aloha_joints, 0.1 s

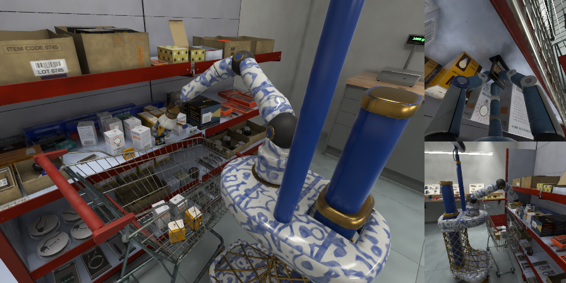R joints 28 60 47 92 -70 27 -59, 676 77 848, 43 17 -89, -38 93 0, 15, tips 0 -14 147, 14 8 147, -14 8 147. Torso joints 542. Base. Camera -211 607 1413, 60 -62 -50, -70 -71 5
[0.482, 1.045, 0.824, 1.608, -1.227, 0.479, -1.029, 0.11, 0.000, -0.014, 0.147, 0.014, 0.008, 0.147, -0.014, 0.008, 0.147, 0.542, 0.000, 0.000, 0.000]

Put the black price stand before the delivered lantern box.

[0.481, 1.043, 0.823, 1.612, -1.228, 0.477, -1.024, 0.05, 0.000, -0.009, 0.147, 0.010, 0.006, 0.147, -0.009, 0.006, 0.147, 0.542, 0.000, 0.000, 0.000]
